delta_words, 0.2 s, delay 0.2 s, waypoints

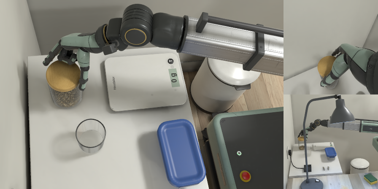R -99 797 416, -32 82 -48, -83 0 55, 68, tips 17 -9 124, 16 103 125, 6 44 67, -10 41 59. Camera 923, 11 90 42, 99 -12 0

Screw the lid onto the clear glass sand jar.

R right 8 up 24 tipaway 0 open 5t499497499i499503499m500500506r500499506
